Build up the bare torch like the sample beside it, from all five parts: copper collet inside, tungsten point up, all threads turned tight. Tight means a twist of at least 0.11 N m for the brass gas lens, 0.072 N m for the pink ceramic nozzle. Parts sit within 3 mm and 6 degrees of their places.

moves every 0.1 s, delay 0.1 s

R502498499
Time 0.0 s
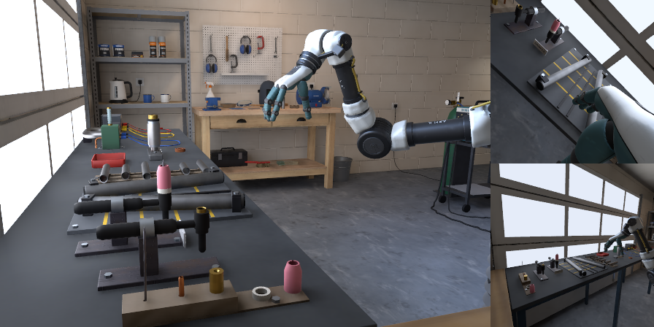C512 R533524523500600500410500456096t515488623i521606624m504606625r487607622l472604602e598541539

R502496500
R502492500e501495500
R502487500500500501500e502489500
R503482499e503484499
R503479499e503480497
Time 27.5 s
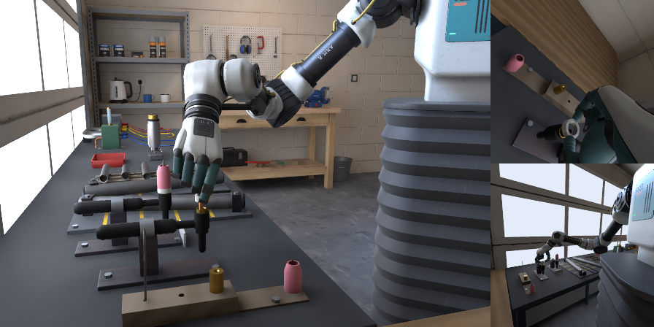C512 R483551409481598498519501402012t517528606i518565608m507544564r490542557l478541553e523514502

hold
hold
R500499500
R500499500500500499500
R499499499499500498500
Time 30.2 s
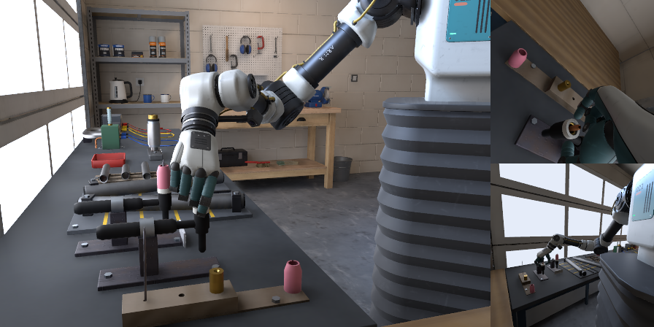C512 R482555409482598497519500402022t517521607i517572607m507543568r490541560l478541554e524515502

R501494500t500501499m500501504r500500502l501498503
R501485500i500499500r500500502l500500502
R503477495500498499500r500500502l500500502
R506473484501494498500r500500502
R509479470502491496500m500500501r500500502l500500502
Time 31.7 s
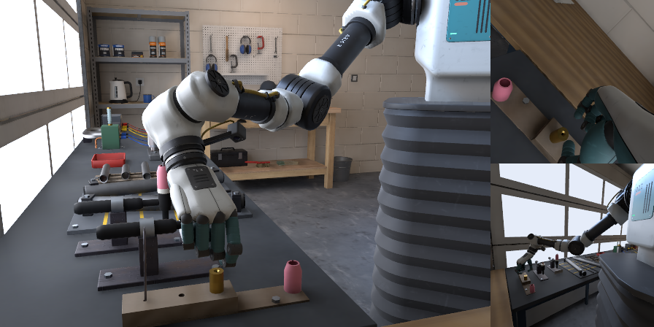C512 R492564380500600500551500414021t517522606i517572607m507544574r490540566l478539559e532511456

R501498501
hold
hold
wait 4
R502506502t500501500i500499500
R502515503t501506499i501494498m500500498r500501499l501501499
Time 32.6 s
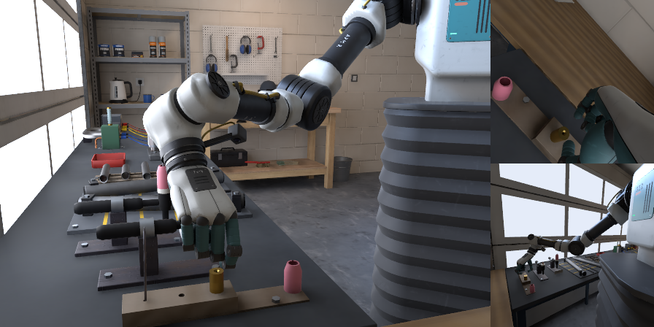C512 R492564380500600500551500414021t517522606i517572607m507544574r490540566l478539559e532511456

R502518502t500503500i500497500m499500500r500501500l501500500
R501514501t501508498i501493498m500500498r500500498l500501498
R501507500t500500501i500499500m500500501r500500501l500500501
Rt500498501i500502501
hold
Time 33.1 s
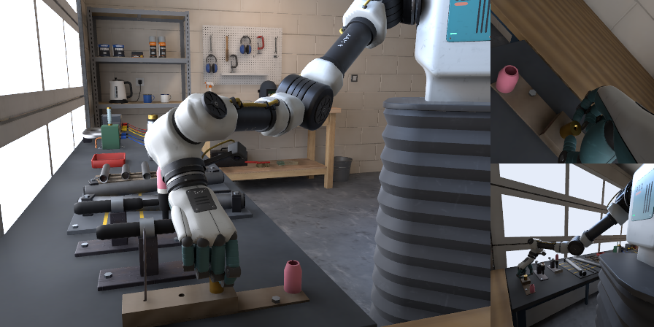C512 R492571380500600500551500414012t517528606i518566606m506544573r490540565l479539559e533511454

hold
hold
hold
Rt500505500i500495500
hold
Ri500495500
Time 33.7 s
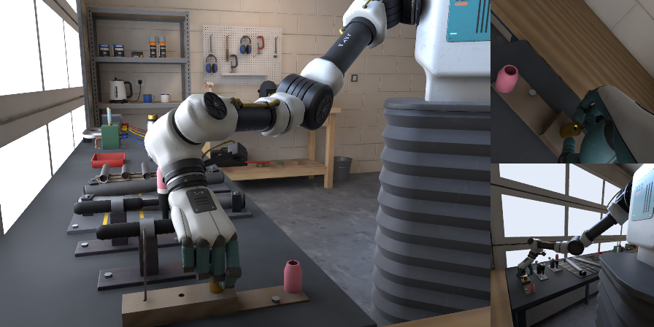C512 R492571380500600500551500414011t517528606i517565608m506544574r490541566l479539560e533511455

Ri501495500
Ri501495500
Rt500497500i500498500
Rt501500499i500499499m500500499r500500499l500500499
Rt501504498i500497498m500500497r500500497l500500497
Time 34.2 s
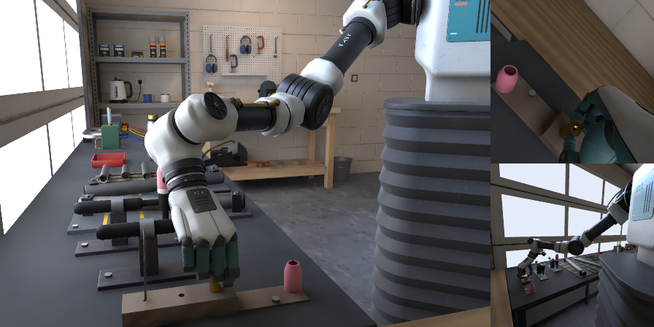C512 R492571380500600500551500414010t517528607i518561608m506544574r490541566l479539560e533511455

R502496501l501500497
R502487501t500504499i501495498m500500497r500500497
R501476501m500500497r500500497l501501498
R501463501500498500500t500503499i501494498m500500497l500500498
R501455501500494500500m500500497r500500497l500500498
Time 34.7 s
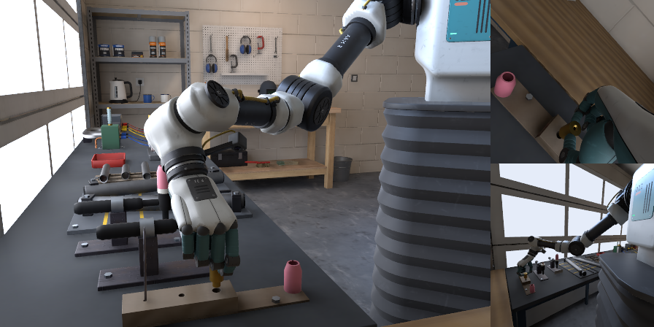C512 R492563380500600500552500415007t518531606i518561608m506544569r490541561l479540555e532511457

R501451501500488500500m500500497l500500498
R501452503500484500500m500500497r500501497l500501498
R498457513501481500500
R494465525501480500500m500500497r500501498l500501498
R491480537500480500500
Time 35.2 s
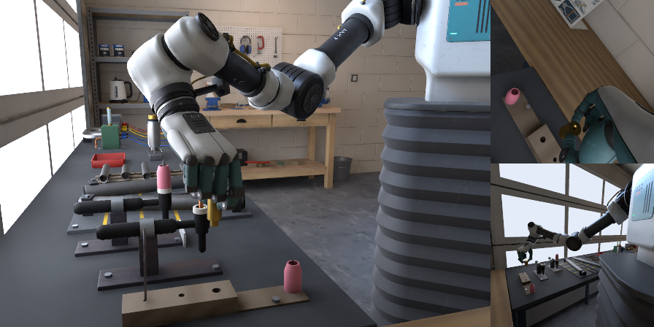C512 R491543383499600500571500430007t518531607i518561608m506544565r490541558l479540553e527505454

R490494544500481499500m500501498r499501498
R490502545500482499500
R491503542500483500500
R493502533501487500500
R496501524501490500500
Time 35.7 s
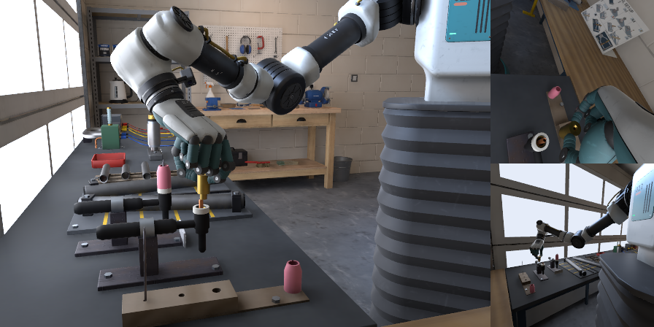C512 R485542406500600500591500457007t518531607i518561608m506545563r490542556l478541551e519503466

R499499513
R501499506500498500500
hold
hold
hold
hold
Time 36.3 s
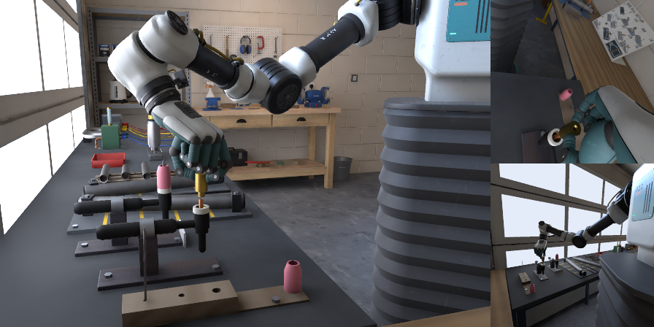C512 R484542409500600500592500462007t518531607i518561608m506545563r490542556l478541551e518503468

hold
R502498500
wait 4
R501499500
hold
R501500501
R502501501
R502503501
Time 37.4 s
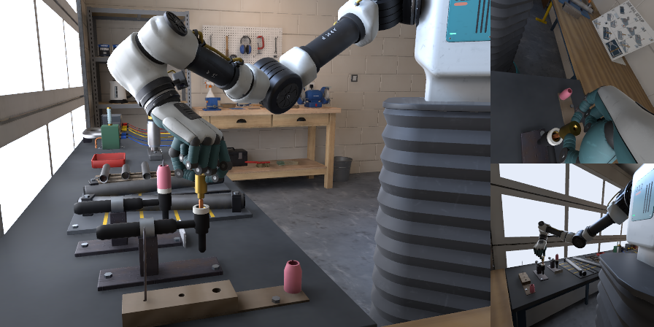C512 R484543409500600500592500462007t518531607i518561608m506545563r490542556l478541551e518503467

R502504501
R502504501
R502504501
R502503501t498503498r500501499l500501499
R501504501
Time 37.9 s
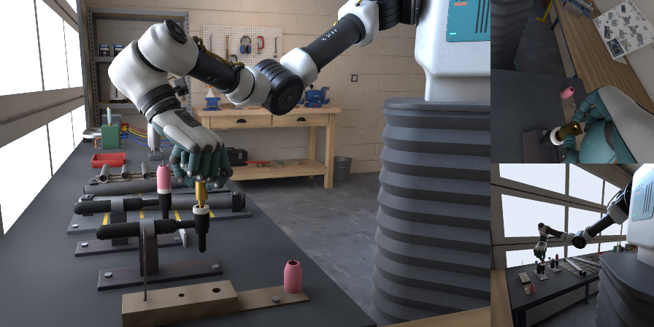C512 R484546409500600500592500462007t518531607i518561608m506545563r490542556l478541551e519503467

R501504501
R502504500
R502503500
R502502501
R502498501
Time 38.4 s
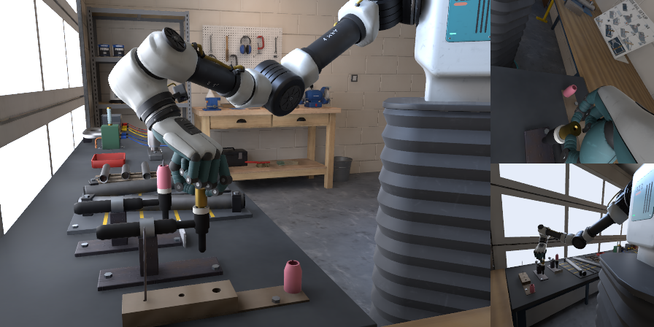C512 R484549409500600500592500462007t516531607i518561608m506545563r490543555l478542550e519504466

hold
R502498500
hold
hold
hold
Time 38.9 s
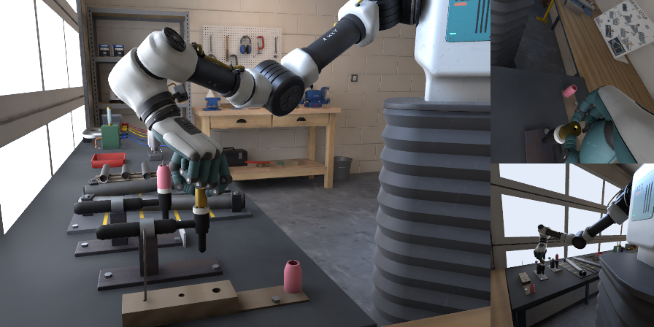C512 R484548409500600500592500462007t516531607i518561608m506545563r490543555l478542550e519504466

hold
hold
R502498500500511500500
R501498500500524500500t501506497i502491495m500500501r500500501l501500501
R501498501500538500500t501509496i502489494
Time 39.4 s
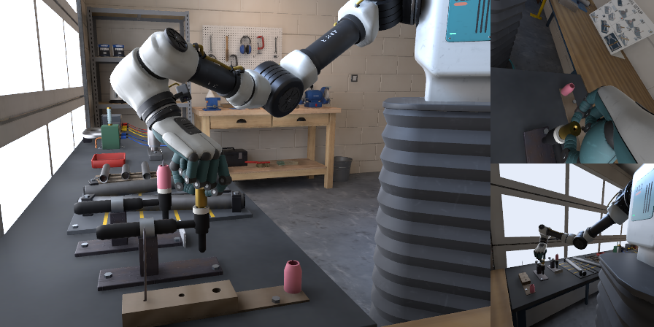C512 R484548409500600500586500448007t517531607i518561608m506545563r490543556l478542551e519506472

R501498501500547500500t501509495
R501498501500550500500m500500499
R501498501500550500500i502488494
R501498501500548500500
R501498501500546500500
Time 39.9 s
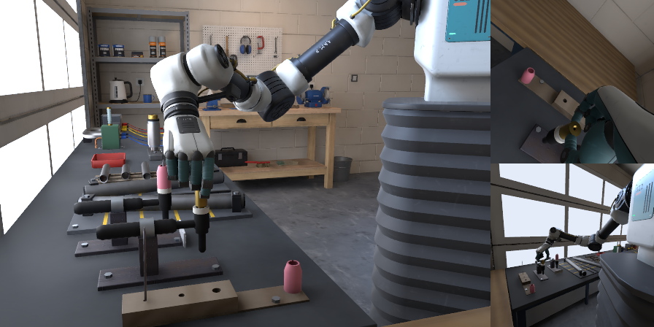C512 R483548409501600500518500402007t516531607i518561608m506545563r490543557l478542551e519510499

R502498501500547501500
R502499501500550501500
R502498501500551500500
R501498501501552500500
R501499501501553500500
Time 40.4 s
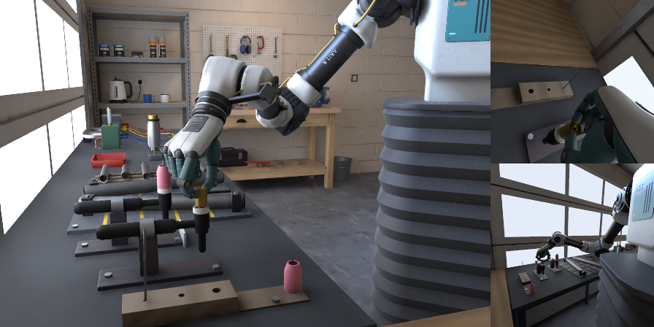C512 R483548409501600499436500423007t516531607i518561608m506545563r490543557l478542551e532523498

R502499501501554501500
R502499501502555500500
R502499501502554500500
R502499500502554500500
R502499500502553500500
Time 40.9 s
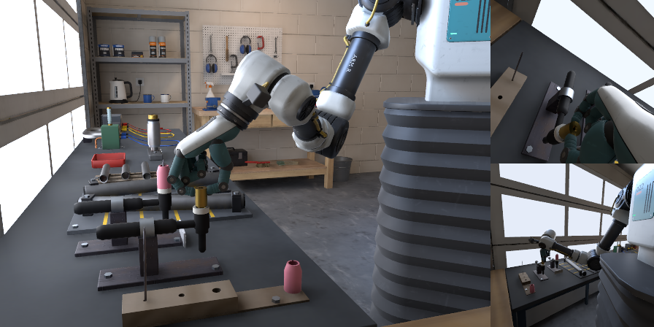C512 R484548410500600499400500507007t517531607i518561608m506545563r490543557l478542551e549529472

R502499500501553499500
R502498500501554499500
R502498500502544500500
R502498500502525500500
hold
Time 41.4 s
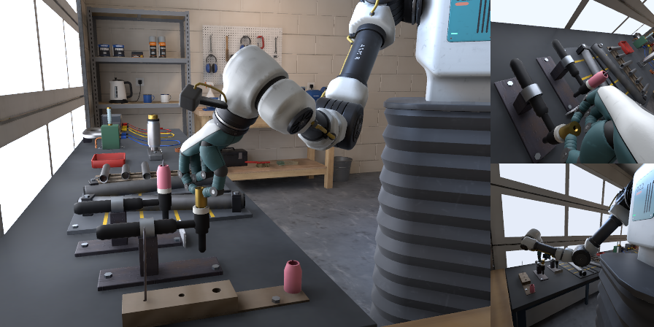C512 R484549410499600500433500574007t516531607i518561608m506545563r490543557l478542551e549521453

hold
hold
R502498500500498499500t501505498i501493497
R501498500500492499500t500501500i500499500
R501498500500474500500t500498500i500502500
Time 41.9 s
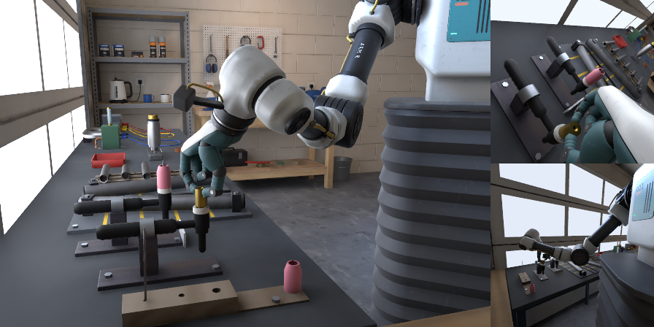C512 R484548410500600500432500574007t517531607i518561608m506545563r490543557l478542551e549520453

R500499501500455500500t499495501i499504500
R500499502500445500500t499495500i499504500
R500498502500443500500
R501497501499443501500t501500499i500502499m500499505r500499504l500500502
R501498499499442501500m500498507l501498505
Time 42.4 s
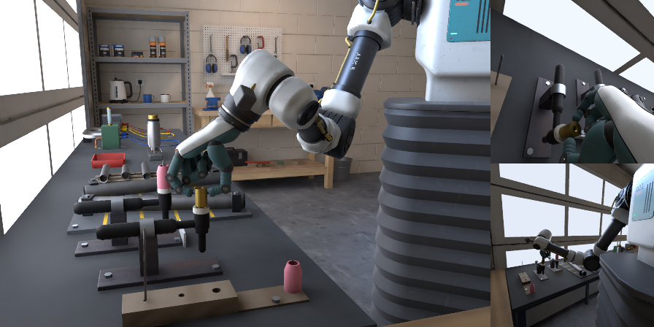C512 R483549410500600500401500489015t516526607i517566609m506545564r490542557l478542552e548530476

R501498499499443500500m500498508l500499503
R500498499500444500500m500500506r500498504l501497504
R501498499500444500500m500501504r500498504l500499504
R501499499499445499500m500501503l501499503
R501498499499449499500r500500502l500500502
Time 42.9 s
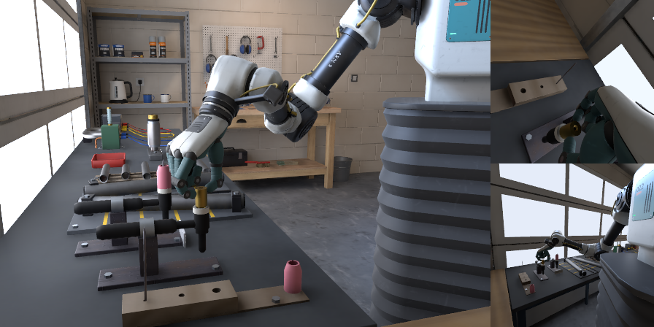C512 R484549409500600501455500411014t517527606i517567608m506544573r490540564l479539558e528519501

R500498499499452499500r500500502
R500498498500454499500
R500498499500454499500
R500498499500453500500
R501498499500450500500
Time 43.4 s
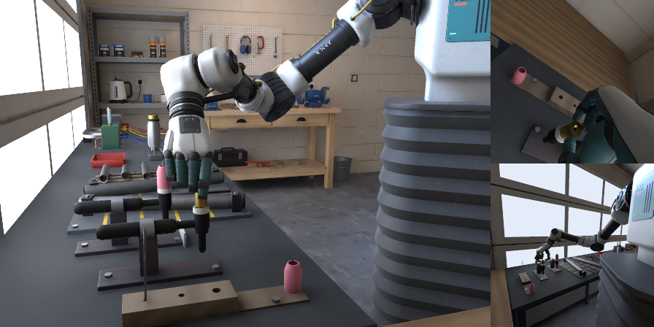C512 R483549409500600501537501407014t517527606i517567608m506544574r490540566l479539559e518509495

R502498499500449500500
R502498499500448500500
R503498499500448500500
R504497499500460500500
R504497500501480500500
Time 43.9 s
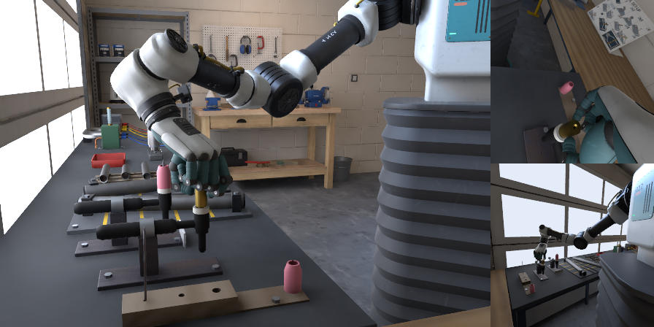C512 R484549408500600499593499462014t517527606i517567608m506544574r490540566l479539559e519505469

hold
hold
hold
R501498501
Rt501501500i500499500
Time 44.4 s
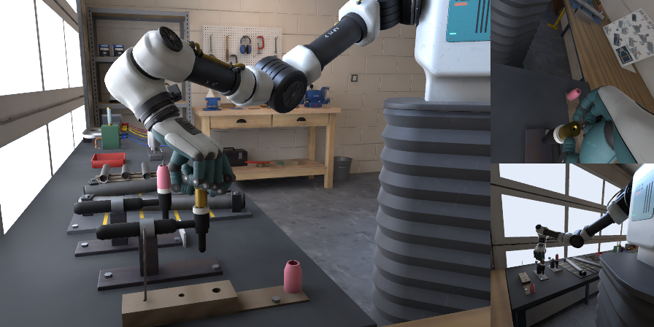C512 R484549409500600500596500471014t517527606i517567608m506544574r490540566l479539559e520502462

Rt501505500i501495500
R502498501500501500500
R502498501500502500500i500495500
R502498501500503500500t500498500i500495500
R502498501500503500500i500499500
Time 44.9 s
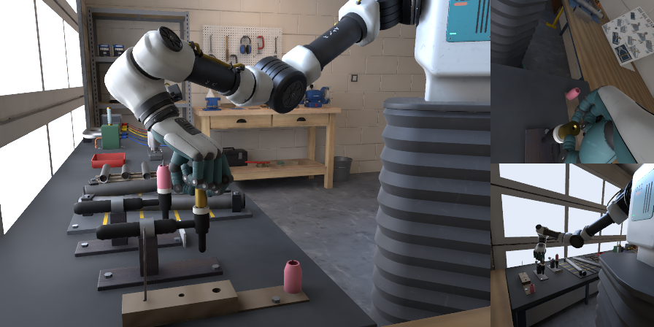C512 R484548408500600500595500469009t517529607i518562608m507544574r490540566l479539559e520502463

R502498501500504500500t500503498i501497498m500500499r500501499l500500499
R501499501500508500500t501508496i502493495m500500497r500500497l501500497
R500499501500514500500t501511495i502490494
R500498502500527501500t501509496i501491495m500500497r500500497l501501497
R500498502500541501500t501510496i502489495m500500497r500500497l501500497
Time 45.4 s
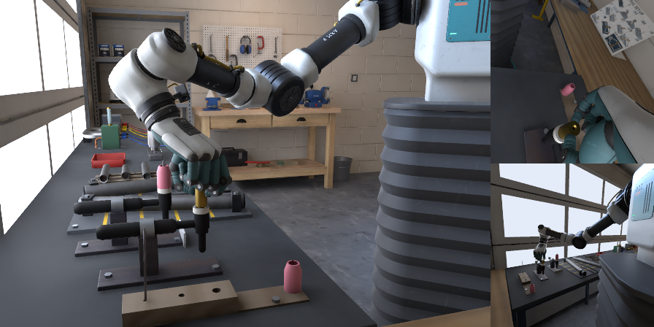C512 R484549408500600501586500449007t518531606i518561607m507544571r490540563l479539556e519505471

R500498502499550500500i502489495m500500497r500500497l500500498
R501498502499552500500m500500497r500500497l500500498
R502499503500551500500
R502499502500550500500m500500497r500501497l500501498
R502499502500548500500
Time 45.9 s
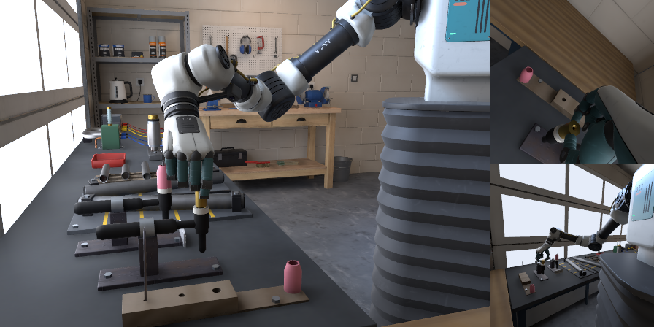C512 R483548409500600501516501401007t517531606i518561608m507544567r490540559l479540553e519510499

R502499502500548500500m500500497l500501498
R503499501500548500500
R503499501500550501500m500501498r500501499l500501499
R503499501500553501500
R503499501501555500500
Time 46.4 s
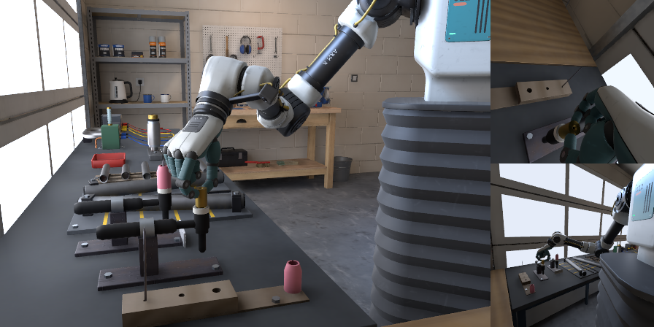C512 R483548410500600499434500425007t517531606i518561608m507545563r490541557l478541551e533523498

R503499501501556500500r499502499
R503499500501555500500
R503499500501555500500
R503499500501556500500
R503499499502556500500
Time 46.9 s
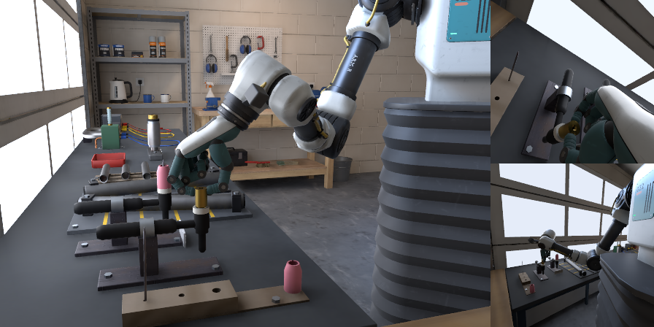C512 R484549410500600499401501512007t518531606i518561608m507545563r490543556l478541551e550529471

R503499499502555500500
R503499498501554499500
R502498499501538500500
R502498499501518500500
hold
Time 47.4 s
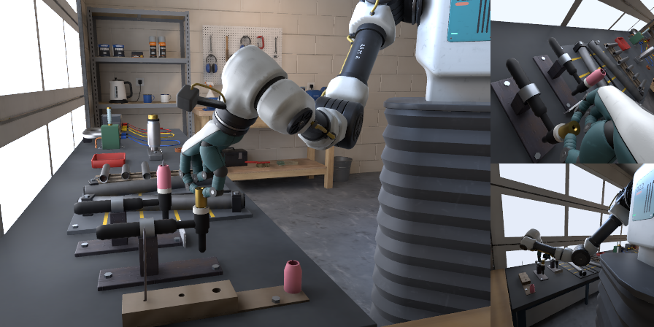C512 R484549410499600500434500575007t517532606i518561608m507545563r490543556l478541551e549521453

hold
R501498500500497499500t501508497i501490495
R501498500500492499500t500503498i500496498
R501499500500474500500t500499500i500501500
R500499500500455500500t500497501i500503500
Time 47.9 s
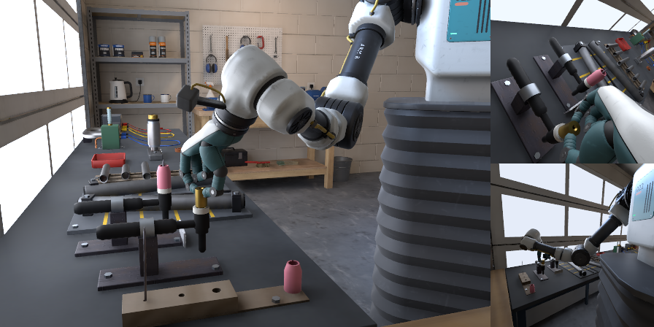C512 R484549410500600500423500564008t517531606i518562608m507545563r490543556l478541551e550523456

R500499501500445500500t500495501i500504500
R500498501500444500500
R500498501500442501500t500498499i500503500m500499502r500499502l500499501
R500498500499443501500m500499506r500498504l500499503
R501498500499443500500m500498507r500499503
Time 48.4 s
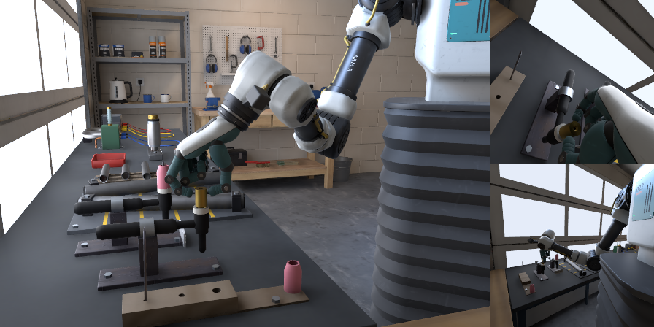C512 R483549410500600500405500470014t518527606i518567608m507544565r490542558l478541552e545530482

R501498499499443499500m500499507r500499506l501499505
R501498499500444499500m500500505
R500498499500445500500r500500504l500500503
R501498499499449500500m500501502r500500502l500500502
R501498499499453499500r500500502
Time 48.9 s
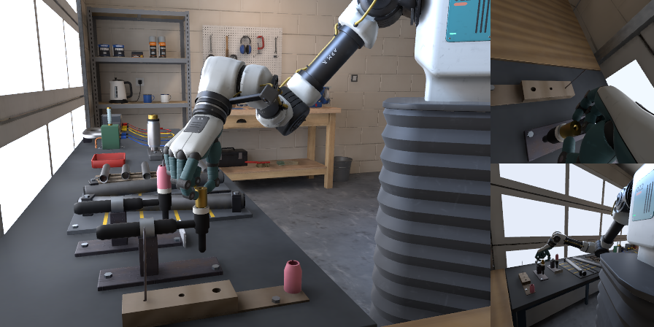C512 R483549410499600501464501407014t518527606i518567608m507543573r490541564l478540557e528519501

R500498498499454499500l501500501
R500498498500454499500l501500501
R500498499500454499500r500499501
R501498499500453500500
R501498499500450500500
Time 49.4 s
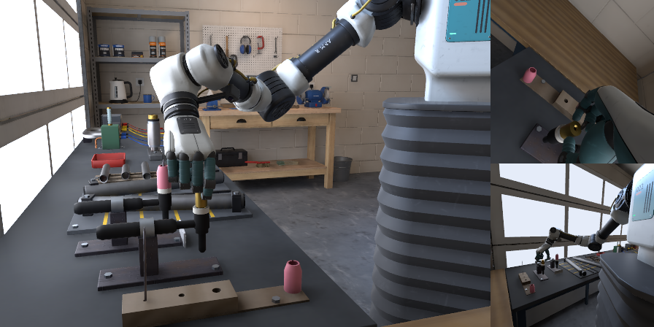C512 R483549409500600500551500414014t518527606i518567608m507544574r490540566l479539559e518509490

R502498498500448500500
R503498499500448500500
R504498500500458500500
R504497501501478500500
R502498502
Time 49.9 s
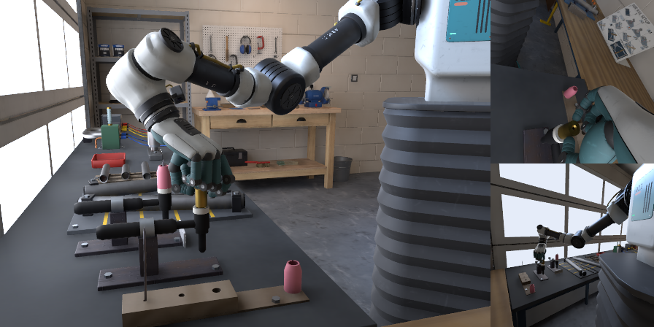C512 R484549408501600499596499471014t518527606i518567608m507544574r490540566l479540559e520502462

hold
hold
Rt500505500i500495500
R502498500500501500500
R502498500500502500500i500495500
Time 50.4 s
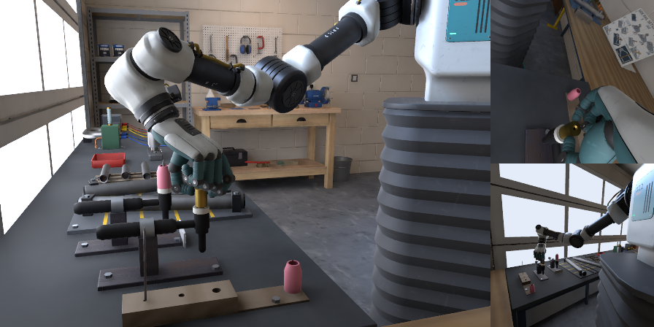C512 R484549409500600500596500471011t518529606i518565608m507544574r490540566l479540559e520502462

R502498501500503500500t500498500i501495500
R502498501500504501500i501494500
R501498501500505501500t500501499i500498498
R500498501500510500500t501507497i501495496m500500497r500500497l500500498
R500498502500518500500t501511495i502492494
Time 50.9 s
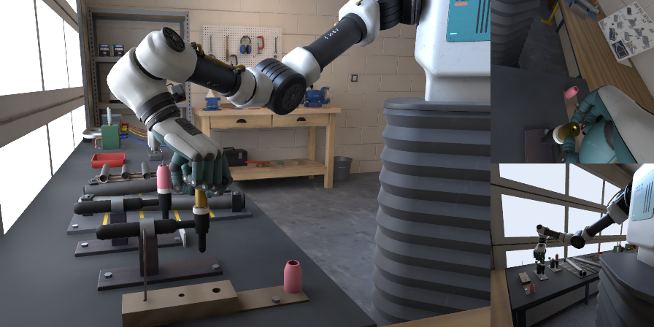C512 R484549408500600500593500462008t517529606i518561608m507544573r490540566l479540559e520504465

R500499502500533500500t501510496i502491495m500500497r500500497l501500497
R500498502500546500500t501511496i502489495m500500497r500500497
R501498503499552500500t501510496m500500497r500500497l501501498
R502498502499551500500m500500497r500500497l500500498
R502499502500549500500i501488494m500500497r500500497l500500498
